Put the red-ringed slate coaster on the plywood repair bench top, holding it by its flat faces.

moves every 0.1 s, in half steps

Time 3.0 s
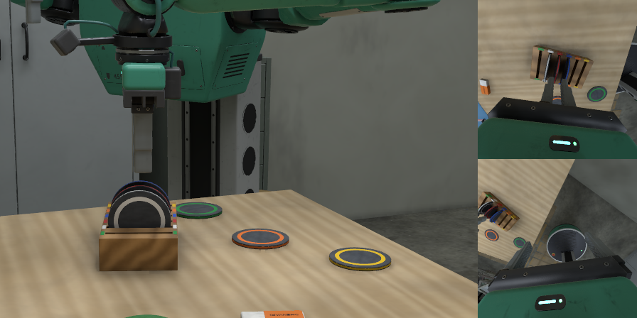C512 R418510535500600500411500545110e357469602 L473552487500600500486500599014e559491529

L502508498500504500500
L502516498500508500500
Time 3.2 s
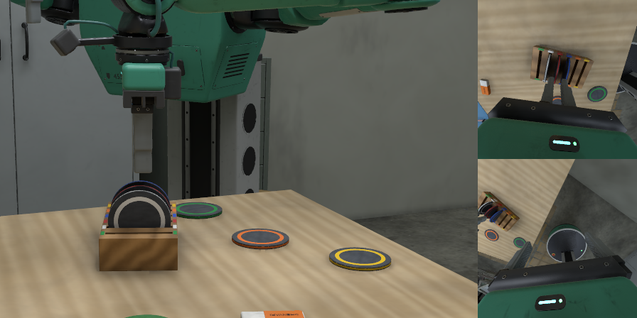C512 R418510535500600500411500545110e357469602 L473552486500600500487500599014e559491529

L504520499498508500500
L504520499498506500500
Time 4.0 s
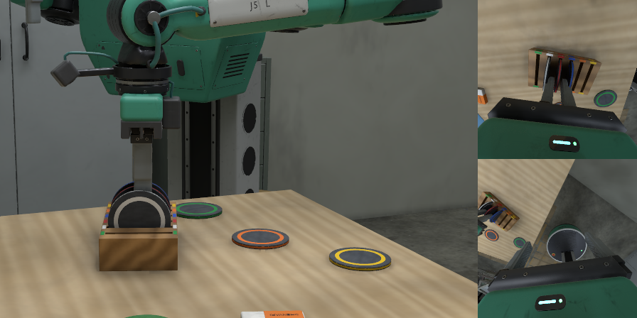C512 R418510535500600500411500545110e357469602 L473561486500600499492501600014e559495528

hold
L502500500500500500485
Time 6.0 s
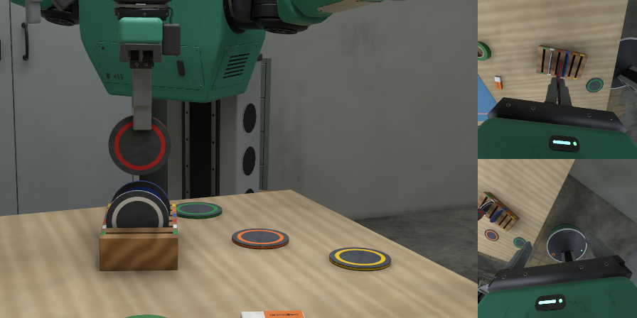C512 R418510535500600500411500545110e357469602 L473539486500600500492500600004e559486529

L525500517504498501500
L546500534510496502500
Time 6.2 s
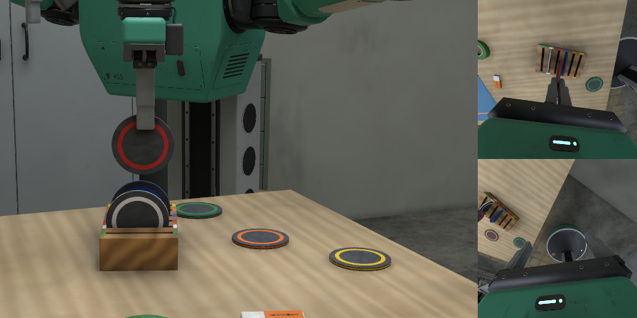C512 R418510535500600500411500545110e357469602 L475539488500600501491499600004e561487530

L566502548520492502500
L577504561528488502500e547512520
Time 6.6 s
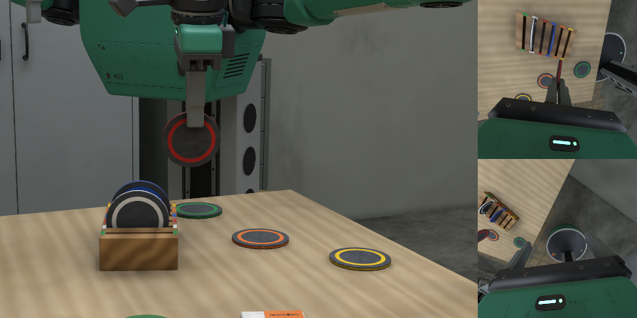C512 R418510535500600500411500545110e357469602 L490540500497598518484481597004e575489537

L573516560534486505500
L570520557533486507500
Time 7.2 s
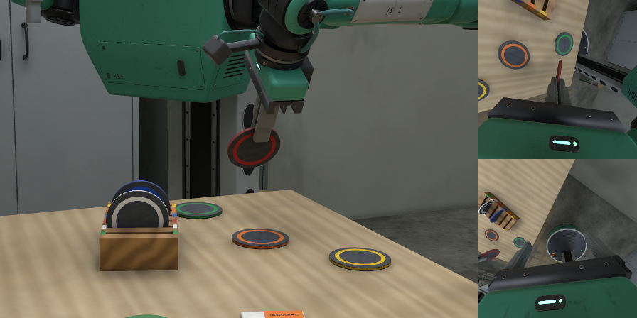C512 R418510535500600500411500545110e357469603 L510547517483585551473447580004e594498550

L540538535531488510500
L535540530531488510500
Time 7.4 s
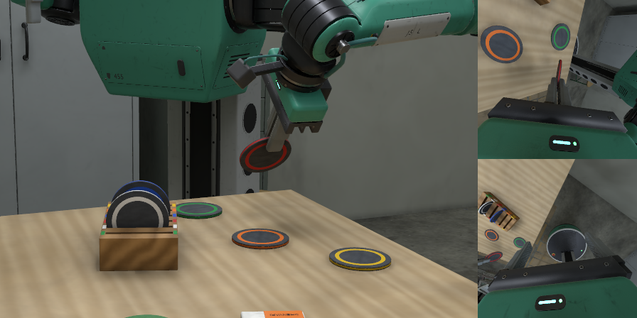C512 R418510535500600500411500545110e357469603 L514552521477577559472437572004e597500553

L528544524530486512500
L520546520530486514500
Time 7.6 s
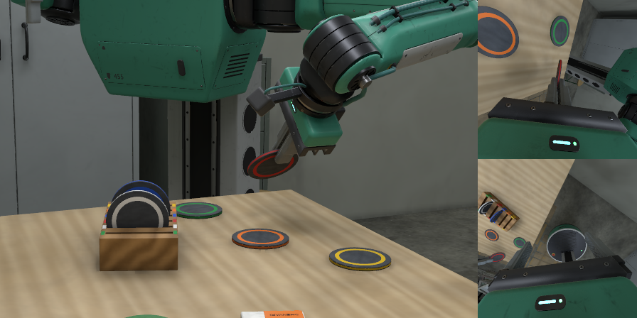C512 R418510535500600500411500545110e357469603 L517556524470569566472427563004e599502556

L515546515524490511500e487510485
L510544510519492508500
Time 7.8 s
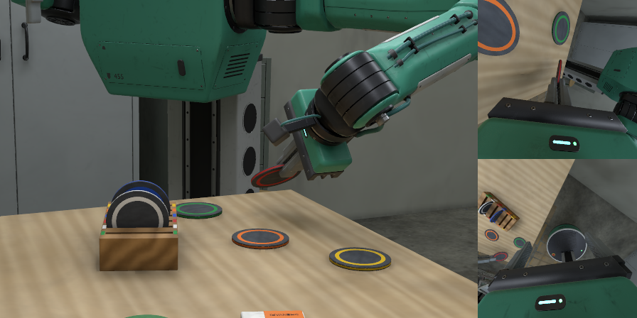C512 R418510535500600500411500545110e357469603 L519562526464560571473420554004e599503556

L507536507509494506500
L505532505504498503500
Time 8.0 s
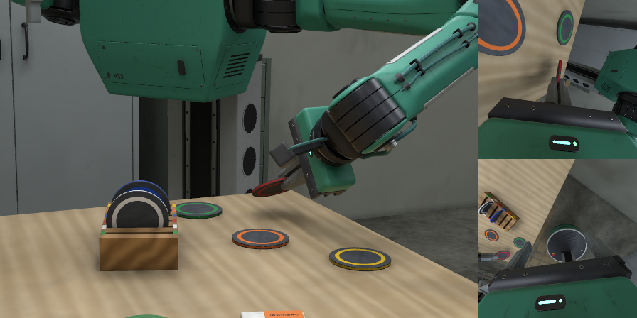C512 R418510535500600500411500545110e357469603 L519566527461556573474417550004e599504556

L504524503
L502518500
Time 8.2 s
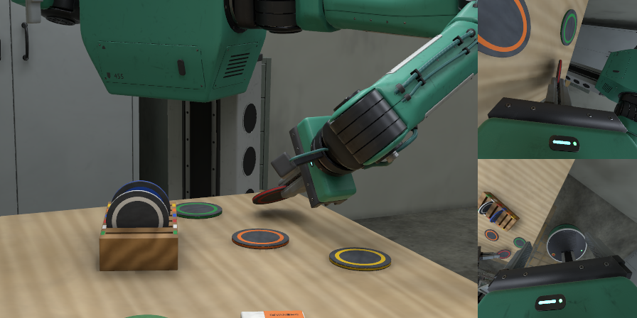C512 R418510535500600500411500545110e357469603 L519568527461556573474417549004e598505555

L504510501
L504504501
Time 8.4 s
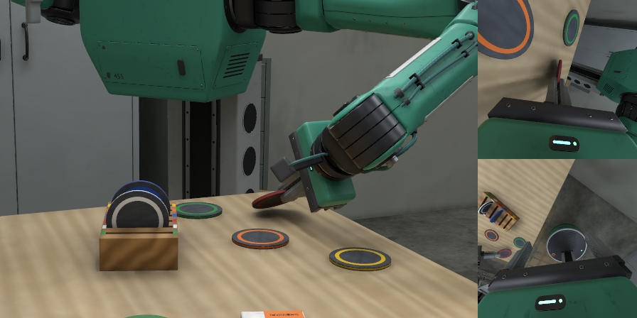C512 R418510535500600500411500545110e357469603 L519570527461556573474417549004e598505555

hold
hold
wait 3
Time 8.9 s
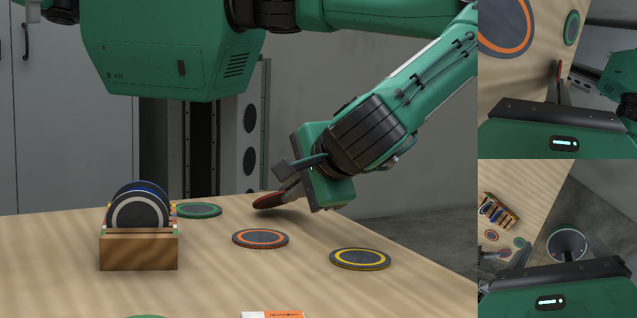C512 R418510535500600500411500545110e357469603 L520570527461556573474417549004e598505555

L500500500
hold
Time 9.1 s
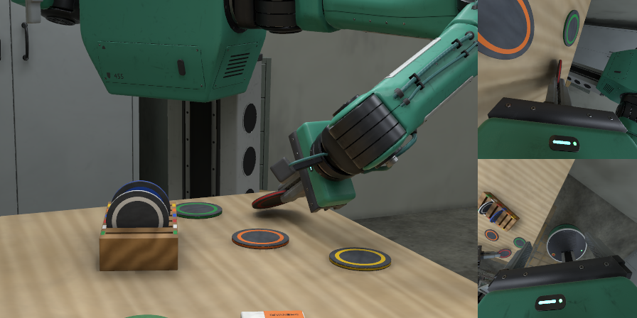C512 R418510535500600500411500545110e357469603 L519569527461556573474417549004e598505555

hold
hold
L504502503500500500540
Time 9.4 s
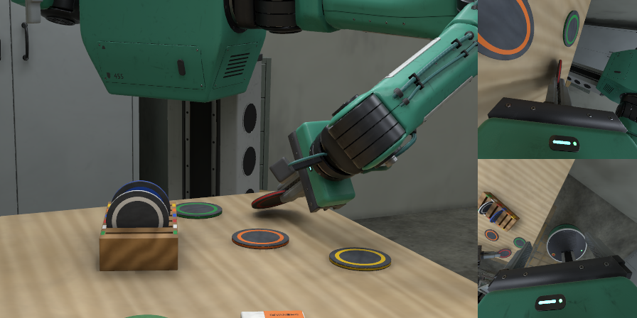C512 R418510535500600500411500545110e357469603 L519569527461556573474417549004e598505555

L504502503500500500540
L504502501500500500540
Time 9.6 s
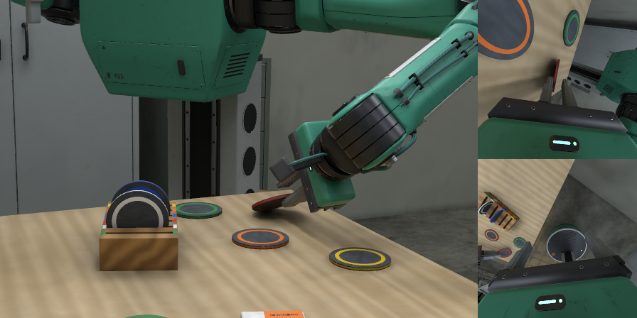C512 R418510535500600500411500545110e357469603 L519570527461556573474417550029e598505555

L502502500500500500521
hold
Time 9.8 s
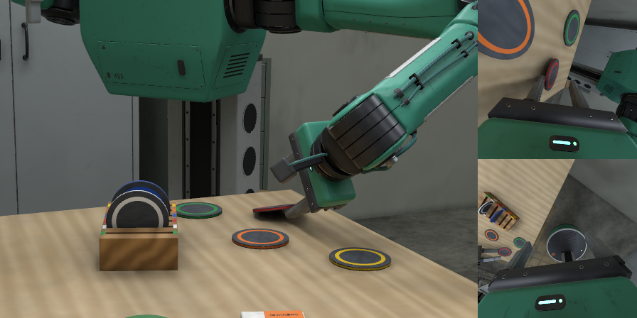C512 R418510535500600500411500545110e357469603 L519570527461556573473417549050e598505555

hold
L504502501494500499500
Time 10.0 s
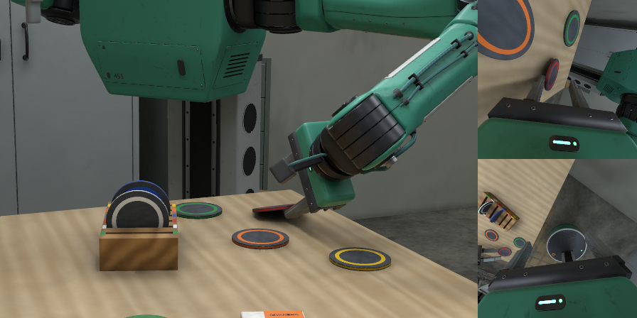C512 R418510535500600500411500545110e357469603 L519570527461556573473417549050e598505555

L504504499485500493500
L505506497476500489500
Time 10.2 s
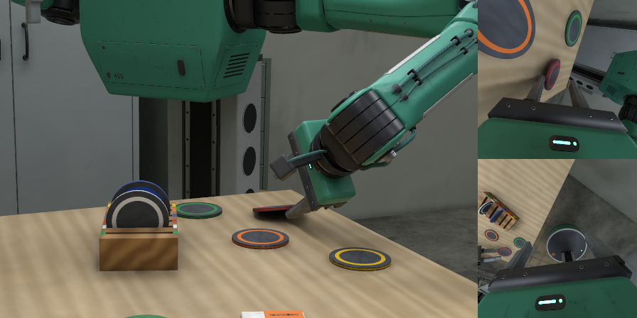C512 R418510535500600500411500545110e357469603 L520570527463561570471421554050e599505556

L505508495470500486500
L508508491470500486500
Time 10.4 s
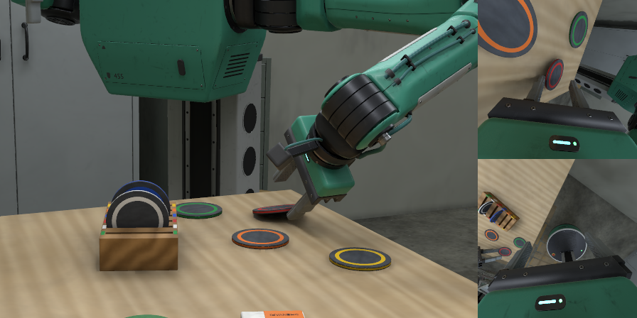C512 R418510535500600500411500545110e357469603 L520571526467570563467429562050e601504558

L508510489470500486500
L509506486470500486500
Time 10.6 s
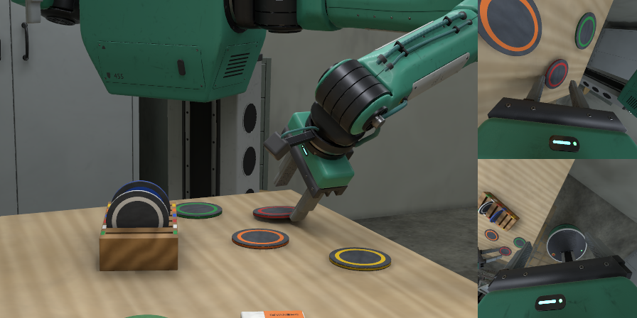C512 R418510535500600500411500545110e357469603 L520572525471579555463438570050e602503559

L512500480472500486500
L515486478478500489500
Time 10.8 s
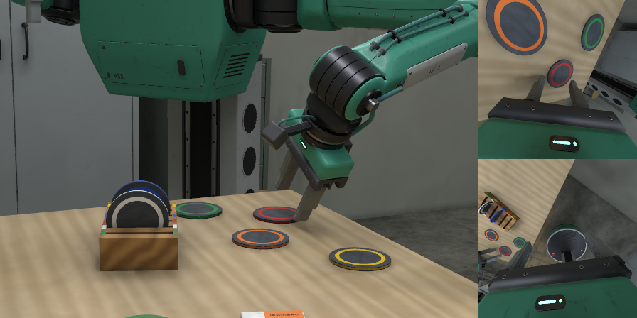C512 R418510535500600500411500545110e357469603 L522572522476586546460448576050e603503560

L517464477482500490500
L517446477485500493500
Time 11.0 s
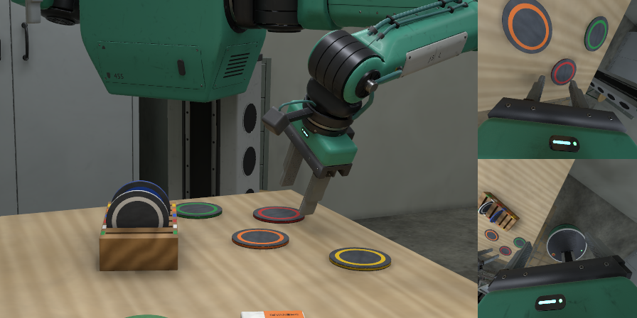C512 R418510535500600500411500545110e357469603 L523568520479589540458455579050e604502562

L514432480489500494500
L511430486493500496500
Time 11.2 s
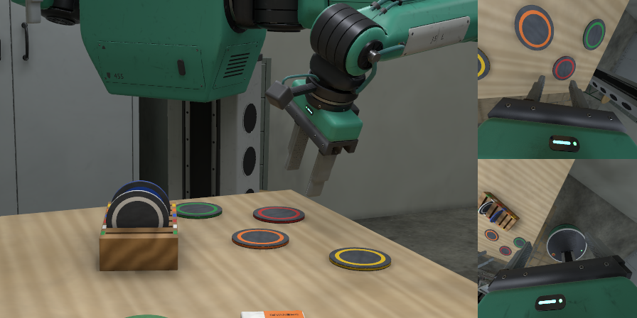C512 R418510535500600500411500545110e357469603 L524560517481592535457460581050e605501563

L508436491495500497500
L505450495
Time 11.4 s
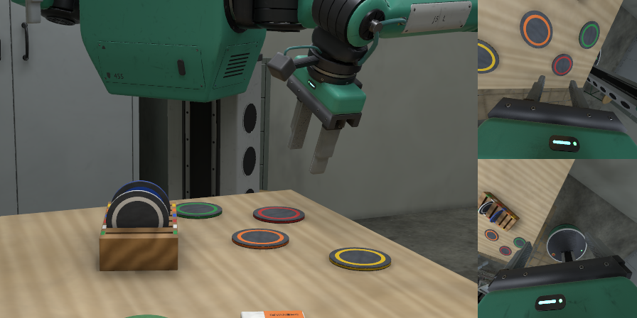C512 R418510535500600500411500545110e357469603 L525553516482593533457462582050e605500563

L505466497
L504482499500500500500
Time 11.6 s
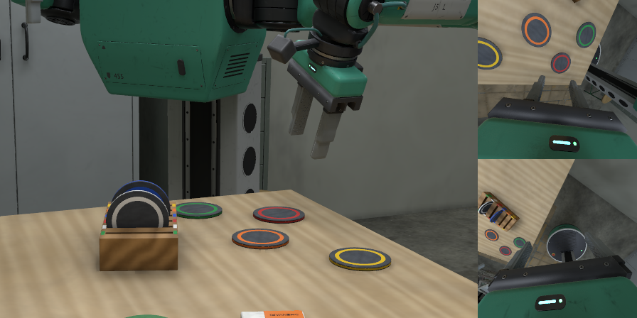C512 R418510535500600500411500545110e357469603 L525548516482593533456463582050e605500563

hold
hold
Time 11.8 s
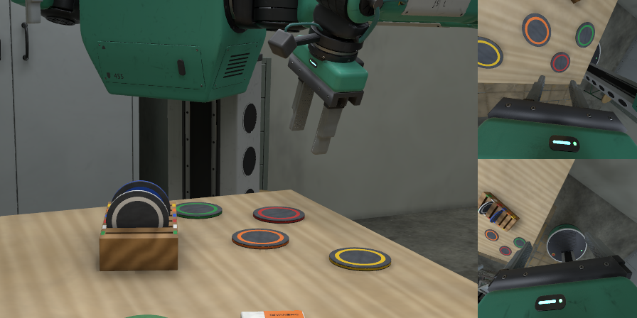C512 R418510535500600500411500545110e357469603 L525547516482593533456463582050e605499563

hold
hold
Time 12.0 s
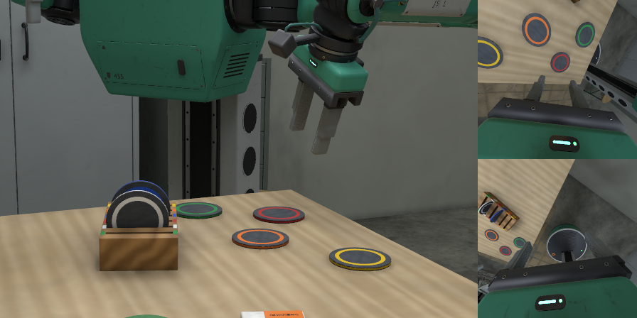C512 R418510535500600500411500545110e357469603 L525548516482593533456463582050e605499563

hold
hold
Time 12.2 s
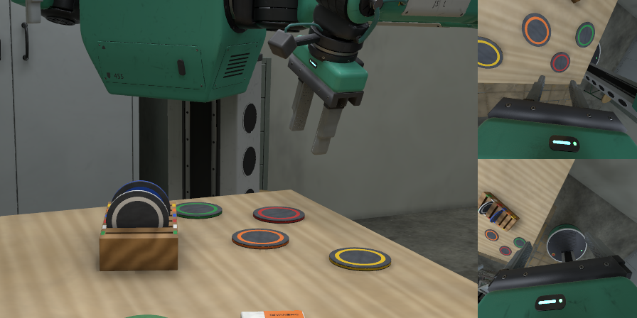C512 R418510535500600500411500545110e357469603 L525548516482593533456463582050e605499563

hold
hold
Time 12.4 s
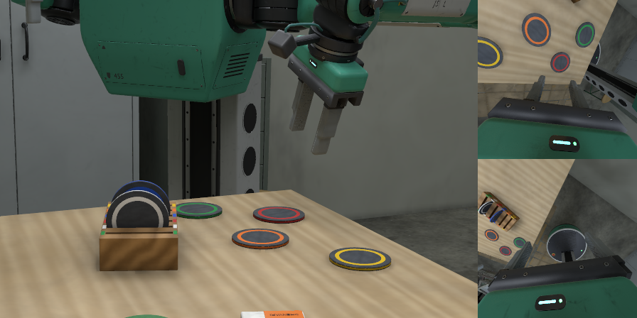C512 R418510535500600500411500545110e357469603 L525548516482593533456463582050e605499563

done
